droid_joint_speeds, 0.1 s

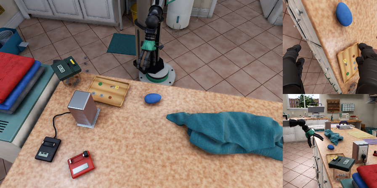R joints 54 78 118 0 -58 15, 525 -654 119, 32 -43 -84, 27 -81 52, 126, tips 18 -74 147, 18 74 147, -18 74 147, -18 -74 147. Torso joints 961. Camera 1113 -1176 949, -44 36 -82, 64 77 -1

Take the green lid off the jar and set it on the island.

[0.25, 0.017, 0.015, -0.11, 0.16, 0.84, 0.00, 0.000, 0.000, 0.000, 0.000, 0.000, 0.000, 0.000, 0.000, 0.000, 0.000, 0.000, 0.000, 0.005]
